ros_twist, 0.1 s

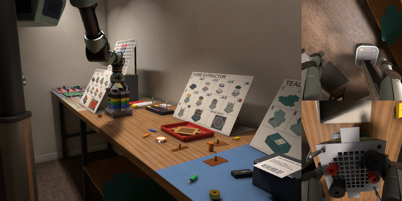R 577 -225 117, 1 0 -100, 63 -78 0, 96, tips 0 -56 146, 12 56 147, -12 56 147. L 367 309 221, 0 0 -100, 0 -100 0, 126, tips 0 75 145, 12 -74 147, -12 -74 147. Base. Camera -796 -615 350, 97 13 -18, 14 -99 0

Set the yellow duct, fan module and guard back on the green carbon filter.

right_twist: {linear: {x: 0.000, y: 0.000, z: 0.000}, angular: {x: 0.00, y: 0.00, z: 0.00}}
right_gripper: {position: 0.099}
right_thumb: {thumb_x: 0.000, thumb_y: -0.019, thumb_z: -0.001}
right_index: {index_x: 0.000, index_y: 0.018, index_z: 0.001}
right_middle: {middle_x: 0.000, middle_y: 0.018, middle_z: 0.002}
left_twist: {linear: {x: 0.000, y: 0.000, z: 0.000}, angular: {x: 0.00, y: 0.00, z: 0.00}}
left_gripper: {position: 0.126}
left_thumb: {thumb_x: 0.000, thumb_y: 0.000, thumb_z: 0.000}
left_index: {index_x: 0.000, index_y: 0.000, index_z: 0.000}
left_middle: {middle_x: 0.000, middle_y: 0.000, middle_z: 0.000}
cmd_vel: {linear: {x: 0.000, y: 0.000}, angular: {z: 0.00}}
